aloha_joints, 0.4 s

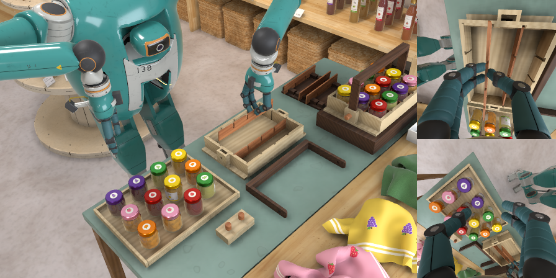R joints 87 92 -67 129 102 -85 -93, 358 -292 995, 1 1 -100, -86 51 0, 54, tips 0 -36 145, 12 35 146, -12 35 146. L joints 87 51 -74 98 -85 86 64, 446 122 895, -15 -3 -99, 99 -1 -15, 0, tips 0 8 145, 12 -7 146, -12 -7 146. Torso joints 468. Base. Camera 1193 -651 1711, -60 47 -65, 67 74 -8
[1.527, 0.886, -1.292, 1.702, -1.486, 1.500, 1.115, 0.00, 0.000, 0.008, 0.145, 0.012, -0.007, 0.146, -0.012, -0.007, 0.146, 1.518, 1.611, -1.170, 2.243, 1.777, -1.477, -1.616, 0.43, 0.000, -0.036, 0.145, 0.012, 0.035, 0.146, -0.012, 0.035, 0.146, 0.468, 0.000, 0.000, 0.000]

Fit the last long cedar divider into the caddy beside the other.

[1.521, 0.893, -1.294, 1.727, -1.511, 1.480, 1.132, 0.00, 0.000, -0.017, 0.130, 0.012, 0.013, 0.136, -0.012, 0.013, 0.136, 1.517, 1.612, -1.170, 2.243, 1.777, -1.476, -1.616, 0.43, 0.000, -0.036, 0.145, 0.012, 0.035, 0.146, -0.012, 0.035, 0.146, 0.468, 0.000, 0.000, 0.000]
